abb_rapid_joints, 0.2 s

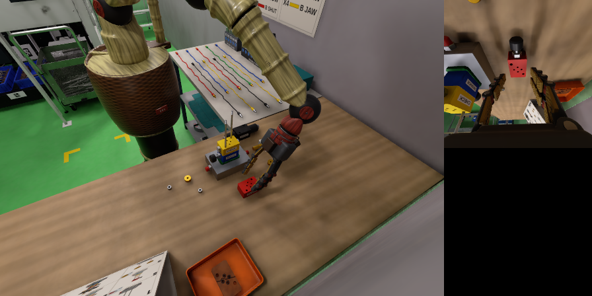R joints -12 57 29 46 -29 66 135, 733 25 73, -14 -48 -86, 96 -28 0, 61. Torso joints 330. Base. Camera 937 -314 650, -48 46 -74, 69 72 0
MoveAbsJ [-12.0,56.7,28.7,46.1,-28.9,66.4,134.6], vmax, fine, tool0;
g_MoveTo 61.4;
Set_torso [330.3];
Set_base [0.0,0.0,0.0];

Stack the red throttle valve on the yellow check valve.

MoveAbsJ [-12.0,58.6,28.9,45.1,-29.1,65.1,135.3], vmax, fine, tool0;
g_MoveTo 34.4;
